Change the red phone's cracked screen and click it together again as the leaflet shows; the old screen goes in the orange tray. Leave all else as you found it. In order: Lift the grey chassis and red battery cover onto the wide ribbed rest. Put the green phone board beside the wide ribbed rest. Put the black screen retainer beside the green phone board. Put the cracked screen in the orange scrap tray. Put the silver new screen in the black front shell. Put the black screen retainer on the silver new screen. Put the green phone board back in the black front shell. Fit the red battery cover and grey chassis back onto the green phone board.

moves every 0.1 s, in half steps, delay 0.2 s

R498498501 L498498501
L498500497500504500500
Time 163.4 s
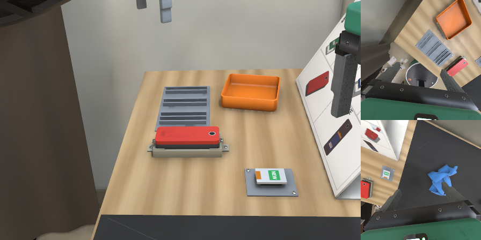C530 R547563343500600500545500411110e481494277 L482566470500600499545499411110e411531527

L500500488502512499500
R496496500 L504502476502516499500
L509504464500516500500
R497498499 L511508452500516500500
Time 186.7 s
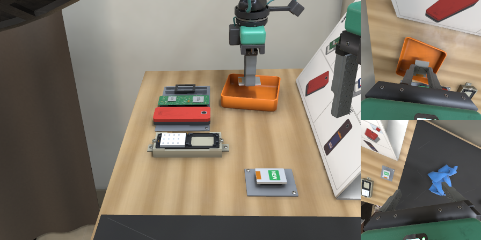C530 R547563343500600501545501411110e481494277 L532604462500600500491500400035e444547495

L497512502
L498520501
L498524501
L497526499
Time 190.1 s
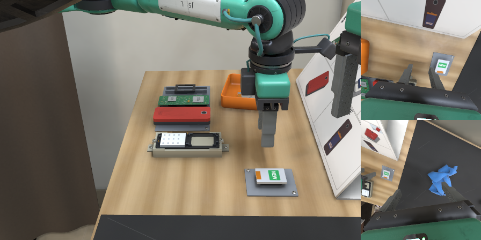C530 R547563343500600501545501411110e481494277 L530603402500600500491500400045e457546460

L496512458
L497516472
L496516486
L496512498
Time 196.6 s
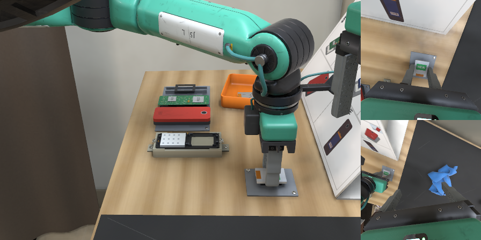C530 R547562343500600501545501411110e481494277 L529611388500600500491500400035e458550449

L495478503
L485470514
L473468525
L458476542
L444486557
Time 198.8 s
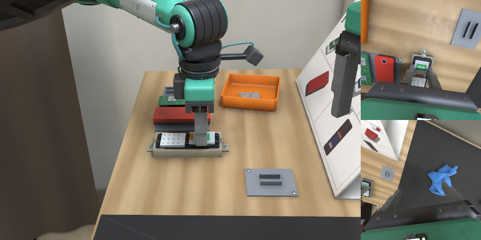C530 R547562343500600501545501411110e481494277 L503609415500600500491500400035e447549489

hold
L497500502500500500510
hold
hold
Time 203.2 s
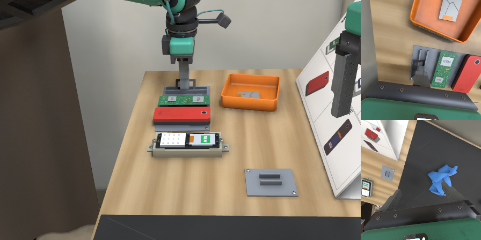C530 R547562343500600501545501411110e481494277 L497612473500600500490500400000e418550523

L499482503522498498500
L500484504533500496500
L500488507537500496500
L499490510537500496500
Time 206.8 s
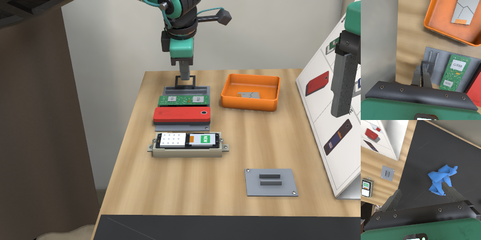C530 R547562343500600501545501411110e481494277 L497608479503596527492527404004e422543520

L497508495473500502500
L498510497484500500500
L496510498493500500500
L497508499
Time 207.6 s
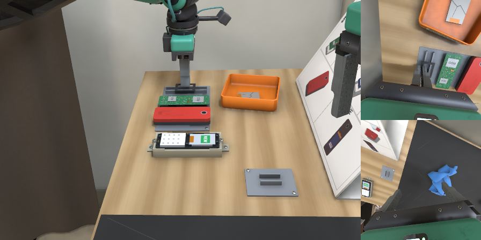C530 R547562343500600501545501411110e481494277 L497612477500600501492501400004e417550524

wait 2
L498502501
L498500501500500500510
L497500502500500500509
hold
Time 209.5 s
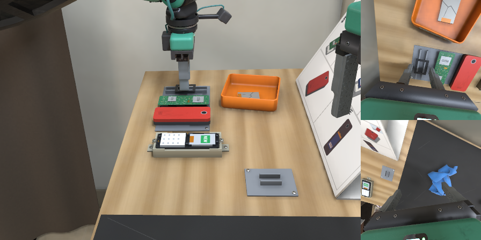C530 R547562343500600501545501411110e481494277 L497609473500600500492500400045e418549523

L498504501
L498510501
L498512501
L497510499
hold
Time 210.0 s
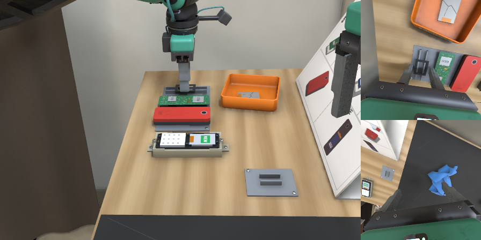C530 R547562343500600501545501411110e481494277 L497610473500600500491500400045e419549523

hold
L498498501500500500460
L498498501500500500460
L498498501500500500464
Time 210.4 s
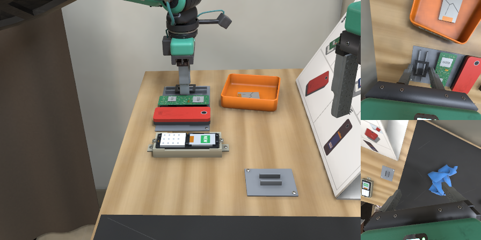C530 R547562343500600501545501411110e481494277 L497612473500600500491500400045e419550523

hold
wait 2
L496490500
L496480498
L499468487
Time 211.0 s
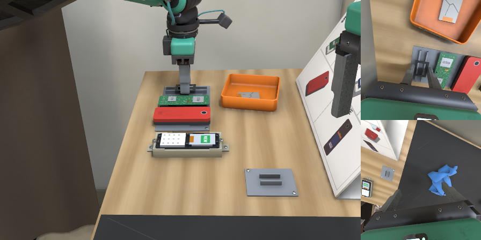C530 R547562343500600501545501411110e481494277 L497612473500600501491501400035e419550523

L501464471
L504472449
L505486427
L508494409
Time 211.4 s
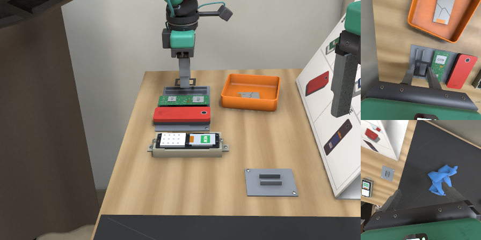C530 R547562343500600500545500411110e481494277 L497606470500600501491501400035e420547522

L508496397
L509498394
L508500393
L507500400
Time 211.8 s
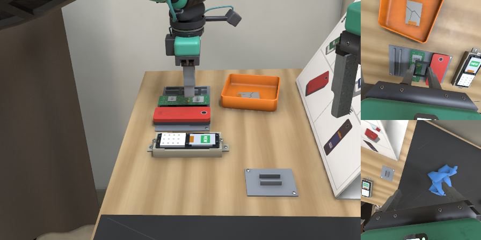C530 R547563343500600500545500411110e481494277 L499604451500600501492501400035e430547513

L508500409499500498500
L505500420
L504502430
L504506444
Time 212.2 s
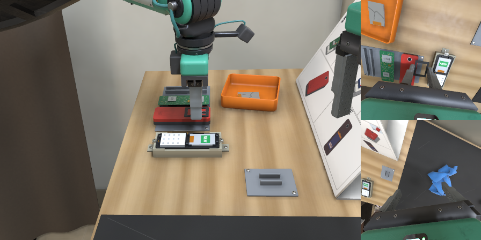C530 R547563343500600500545501411110e481494277 L502604429500600501492501400035e441547499

L501510460
L500514477
L498514492
L497508499
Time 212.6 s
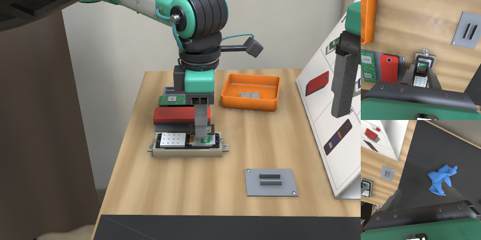C530 R547563343500600501545501411110e481494277 L503606416500600500492500400035e447548490

hold
hold
hold
L498500501
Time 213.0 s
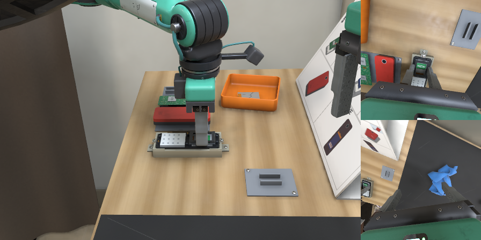C530 R547562343500600501545501411110e481494277 L503608415500600500491500400035e447550489

L498504501
L498504501
L498504501
hold
hold
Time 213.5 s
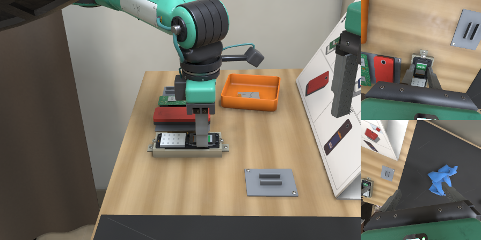C530 R547562343500600501545501411110e481494277 L503609415500600500491500400035e447550489

hold
L497502499500500500510
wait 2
L497498502
L497492502
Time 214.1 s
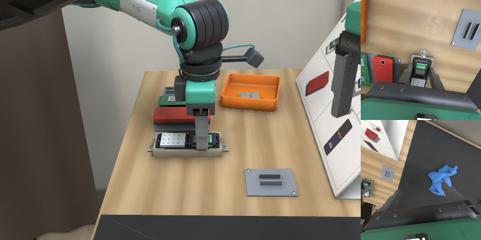C530 R547563343500600501545501411110e481494277 L503610415500600500491500400045e447550489

L497484502
L496478509
L495476522
L491478543
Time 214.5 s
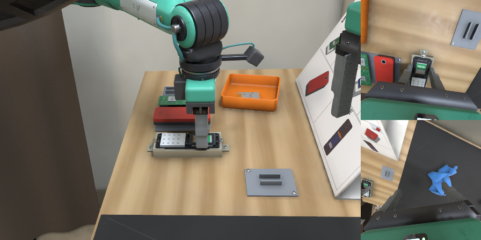C530 R547562343500600501545501411110e481494277 L503608415500600500491500400045e447550490

L487486564
L485494579500500500508
L482498590
L481498593
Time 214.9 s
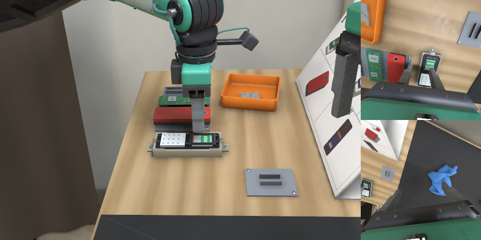C530 R547562343500600501545501411110e481494277 L501604424500600500491500400045e443547496

L482498590
L483500580
L485502572
L488506558
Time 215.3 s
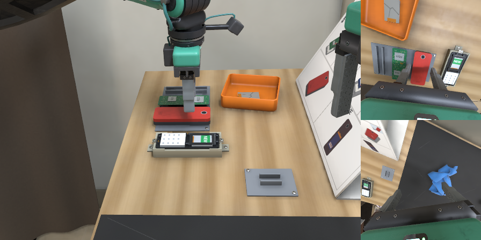C530 R547562343500600501545501411110e481494277 L498604443500600500491500400053e433547510

L490510546
L493514530
L497516514
L499512505
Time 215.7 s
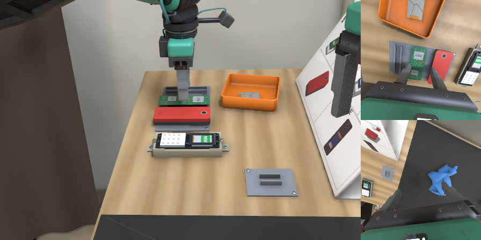C530 R547562343500600501545501411110e481494277 L496606456500600500491500400053e426548518

hold
hold
hold
L496502500
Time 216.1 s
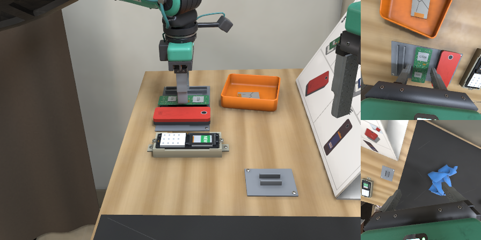C530 R547563343500600501545501411110e481494277 L496609458500600500491500400053e425549518

L496508500
L498512501
L498512501
L498508501
L497506502
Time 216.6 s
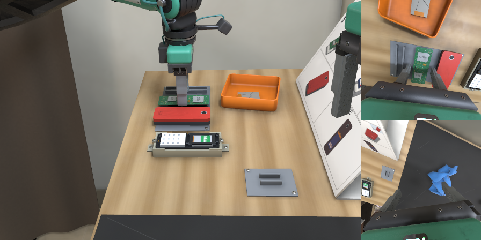C530 R547562343500600501545501411110e481494277 L496610458500600500492500400053e424550518

hold
L497500499
L497498499500500500460
L498498501500500500460
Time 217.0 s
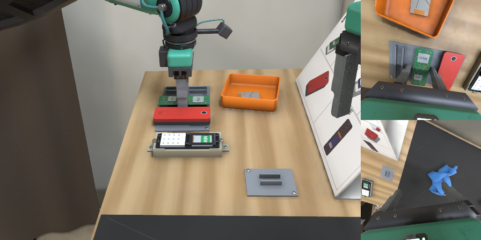C530 R547563343500600501545501411110e481494277 L495612458500600500491500400053e424551518

L498498501500500500460
L498498501500500500490
L498498501500500500490
L498498501500500500490
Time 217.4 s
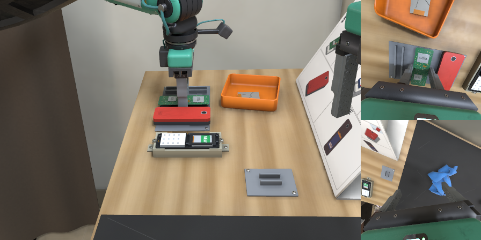C530 R547562343500600501545501411110e481494277 L496612458500600500492500400042e425551518

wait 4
L496490500
L496480498
L498470489
L497464476
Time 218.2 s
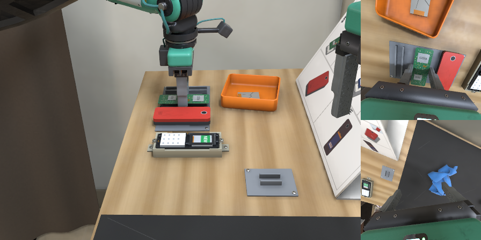C530 R547563343500600501545501411110e481494277 L495611458500600500491500400042e425551518

L498470454
L499482433
L499492414
L499496405e546496449
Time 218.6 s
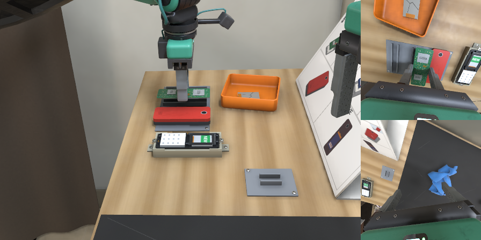C530 R547562343500600500545500411110e481494277 L495605451500600500492500400042e427548516

L498500408e548494443
L498500415e541498447
L499500426e536504451
Re505502504 L500500434499500498500e530506454
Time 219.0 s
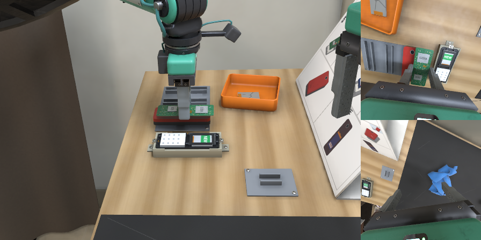C530 R547563343500600501545501411110e481494277 L496605431499600501491501400042e437546505

L498504447
L498508462
L497514479
L498514492
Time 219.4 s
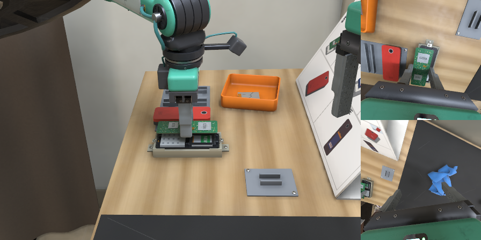C530 R547562343500600501545501411110e481494277 L496605417500600500492500400042e444547495

L497508499
hold
hold
hold
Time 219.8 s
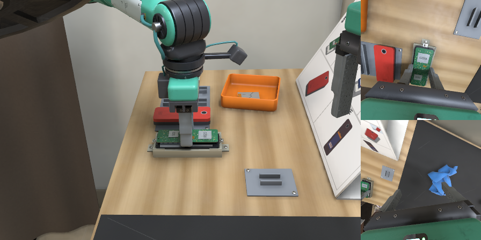C530 R547562343500600501545501411110e481494277 L496608415500600500492500400042e445549493

L498502501
L498506501
L498506501
L497504502
L497502502
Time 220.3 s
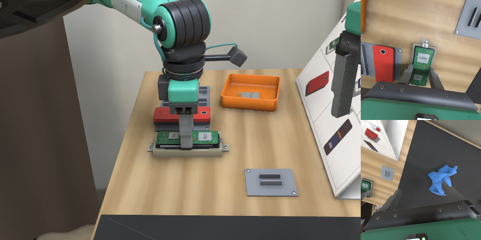C530 R547563343500600501545501411110e481494277 L496609415500600500492500400042e445549493

hold
hold
L498502501500500500510
hold
hold
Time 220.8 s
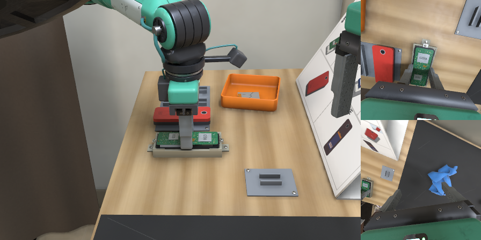C530 R547562343500600501545501411110e481494277 L496609415500600500492500400046e445550493

hold
L496492500
L497484499
L496476509
L497474525
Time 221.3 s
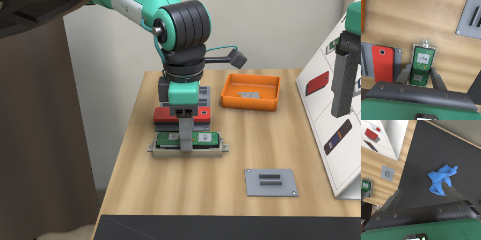C530 R547562343500600501545501411110e481494277 L496609415500600500492500400052e445550493

L495478545
L493488565
L493494574500500500511
L492498572
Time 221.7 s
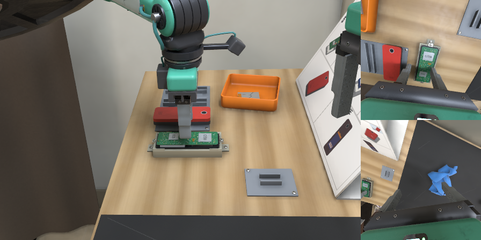C530 R547563343500600501545501411110e481494277 L496605421500600500492500400052e443547497

L493500562
L493502551
L496506535
L496510521
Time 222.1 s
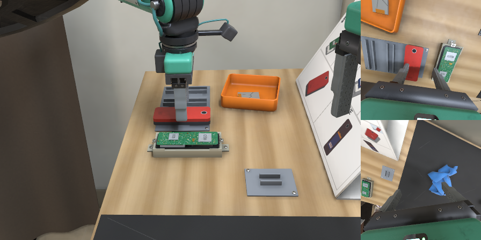C530 R547562343500600501545501411110e481494277 L494605436500600500492500400063e435547507

L498510508
hold
L498500501
hold
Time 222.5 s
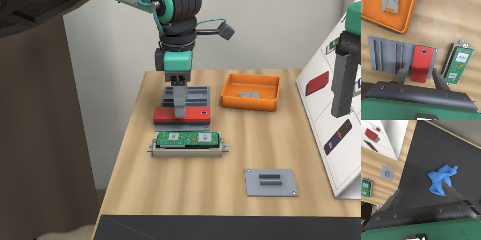C530 R547562343500600501545501411110e481494277 L494607441500600500492500400063e433548511

hold
L497504499
L496508500
L497512502
L498514501
